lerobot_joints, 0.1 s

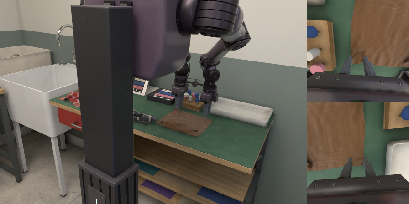R joints 76 -4 -123 42 -57 13 52, 564 -36 864, 0 0 -100, 100 3 0, 30. L joints 77 13 -118 56 -57 5 49, 559 128 864, 1 0 -100, -100 -4 -1, 30. Torso joints 874. Base. Camera -565 -488 1404, 76 53 -38, 58 -81 2
{"right_j1.pos": 76.2, "right_j2.pos": -3.8, "right_j3.pos": -123.3, "right_j4.pos": 41.8, "right_j5.pos": -57.0, "right_j6.pos": 12.9, "right_j7.pos": 51.8, "right_grip.pos": 27, "left_j1.pos": 77.1, "left_j2.pos": 13.1, "left_j3.pos": -117.5, "left_j4.pos": 55.6, "left_j5.pos": -57.2, "left_j6.pos": 5.0, "left_j7.pos": 49.4, "left_grip.pos": 27, "t1.pos": 874.3, "forward.pos": 0.0, "left.pos": 0.0, "turn_left.pos": 0.0}

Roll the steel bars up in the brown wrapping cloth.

{"right_j1.pos": 74.1, "right_j2.pos": -5.6, "right_j3.pos": -124.5, "right_j4.pos": 37.5, "right_j5.pos": -56.1, "right_j6.pos": 14.1, "right_j7.pos": 50.6, "right_grip.pos": 27, "left_j1.pos": 75.4, "left_j2.pos": 11.2, "left_j3.pos": -118.2, "left_j4.pos": 51.5, "left_j5.pos": -56.2, "left_j6.pos": 6.1, "left_j7.pos": 48.0, "left_grip.pos": 27, "t1.pos": 874.2, "forward.pos": 0.1, "left.pos": -0.1, "turn_left.pos": 0.0}
